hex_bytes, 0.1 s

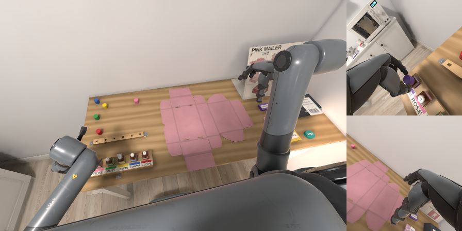R 291 391 387, 0 100 0, -21 0 98, 96, tips 17 -13 122, 29 106 123, 6 107 125, -18 107 121. L -399 618 166, 10 99 2, 99 -10 6, 16, tips 17 -24 124, 25 -68 125, 6 -44 74, -13 -40 67. Base. Camera 712, 0 83 55, 100 0 0

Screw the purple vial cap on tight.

8008008008008008000008008008008008008008008008008008008007FA8028018057FE7A9E6D8008008007FD81F801800800800800800800800800800
